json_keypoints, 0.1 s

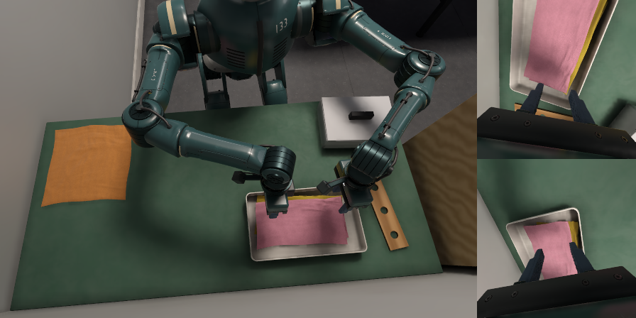R 545 -56 100, 20 -2 -98, -97 14 -20, 51. L 571 128 97, 19 -2 -98, -97 11 -19, 50. Base. Camera 652 -160 798, -34 6 -94, 21 98 -1
{"right": {"points": [520.7, -54.4, 217.1, 578.9, -61.3, 106.6, 510.5, -51.5, 92.4]}, "left": {"points": [547.6, 130.4, 215.1, 536.6, 132.2, 90.6, 605.2, 124.4, 104.3]}, "base": [0.0, 0.0, 0.000]}

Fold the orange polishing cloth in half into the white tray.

{"right": {"points": [523.4, -55.4, 220.5, 579.5, -62.0, 108.9, 510.9, -52.2, 96.1]}, "left": {"points": [551.2, 131.0, 219.3, 538.0, 132.1, 95.0, 606.8, 124.4, 107.5]}}
